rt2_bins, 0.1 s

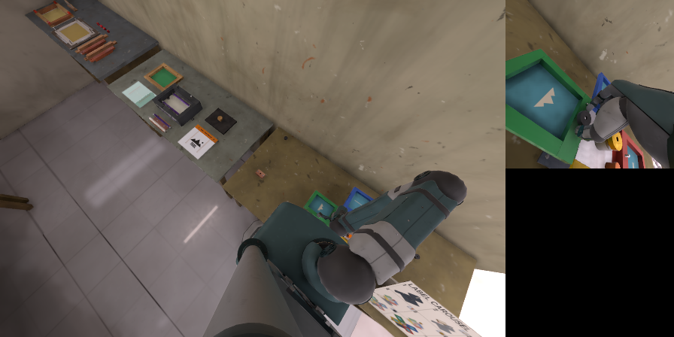R 359 -68 943, -1 -14 -99, 100 -6 0, 22, tips 15 21 124, 16 72 125, 6 43 74. Base. Camera -18 210 1912, 27 24 -93, 66 -75 0

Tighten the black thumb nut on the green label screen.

0 128 128 128 126 129 131 196 128 128 128 128 128 128 128 128 128 128 128 128
